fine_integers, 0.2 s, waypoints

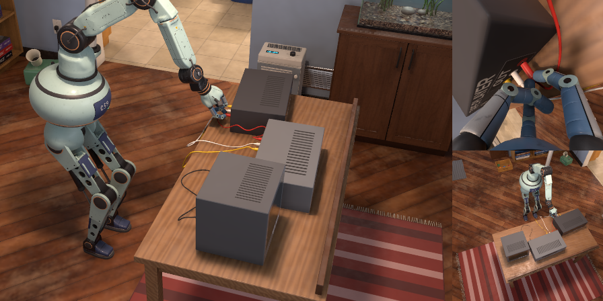R 573 96 54, 49 36 -80, -81 -16 -57, 20, tips 0 28 103, 11 12 145, -6 7 143. Base. Camera 1130 -1840 1307, -22 78 -58, 95 30 3
57323,9593,5389,-20030,15109,-2379,1964,0,2816,10255,1118,1219,14520,-558,675,14261,0,0,0

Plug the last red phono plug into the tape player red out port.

57914,9517,5474,-19965,15222,-2394,431,0,2824,10108,656,485,14244,467,-135,13503,35,6,0
